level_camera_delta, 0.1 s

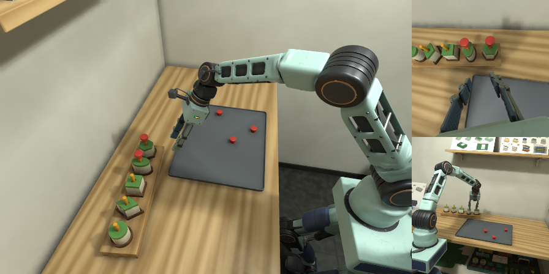R -99 632 607, -44 89 -9, -18 0 98, 52. Base. Camera 1606, 1 71 70, 100 -1 0

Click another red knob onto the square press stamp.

R546512526500504499500 B500500500
